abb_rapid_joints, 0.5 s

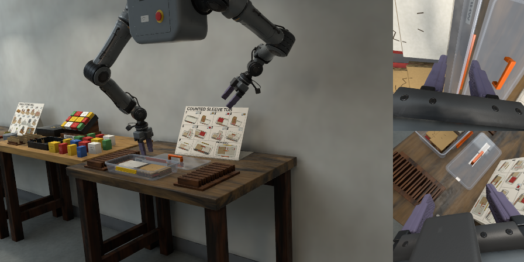R joints 55 15 -76 75 -70 8 -12, 389 71 1141, -39 56 -74, 53 79 32, 94. L joints -40 16 19 90 -31 -39 -63, 144 433 890, 16 2 -99, 98 11 16, 40. Torso joints 748. Base. Camera -1108 -1337 1398, 66 73 -19, 73 -68 -6
T_ROB_R: MoveAbsJ [55.1,15.0,-76.4,74.6,-70.4,7.8,-12.4], vmax, fine, tool0;
T_ROB_R: g_MoveTo 94.0;
T_ROB_L: MoveAbsJ [-40.3,16.0,18.8,90.3,-30.9,-39.3,-63.4], vmax, fine, tool0;
T_ROB_L: g_MoveTo 40.5;
Set_torso [747.6];
Set_base [0.0,0.0,0.0];

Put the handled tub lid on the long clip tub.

T_ROB_R: MoveAbsJ [55.1,15.0,-76.4,74.6,-70.4,7.8,-12.3], vmax, fine, tool0;
T_ROB_L: MoveAbsJ [-15.4,16.4,12.1,76.6,-37.0,-57.3,-58.3], vmax, fine, tool0;
